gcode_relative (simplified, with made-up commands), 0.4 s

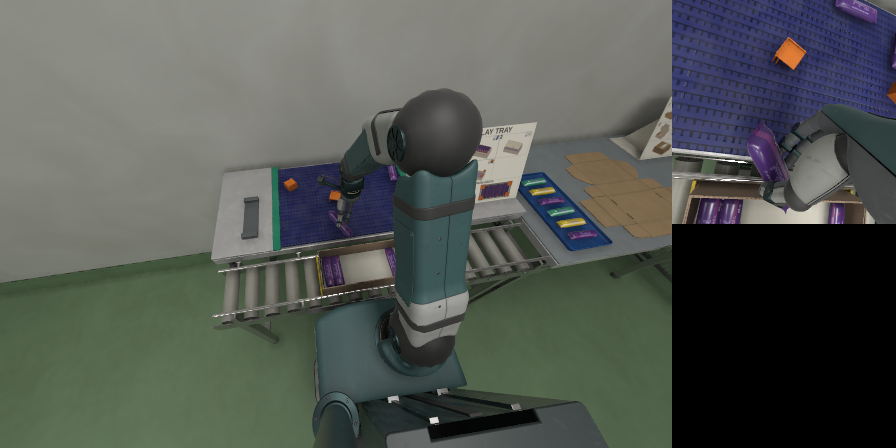R 455 92 958, -50 29 -81, 72 -38 -58, 28, tips 15 23 124, 22 66 126, 4 66 125. Base. Head -7 56. Camera 11 164 1610, 56 -7 -83, -12 -99 0

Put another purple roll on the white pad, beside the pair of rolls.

G91 G1 X-96.5 Y-14.8 Z-0.4 A-9.6 B12.8 C-30.5 S13.6
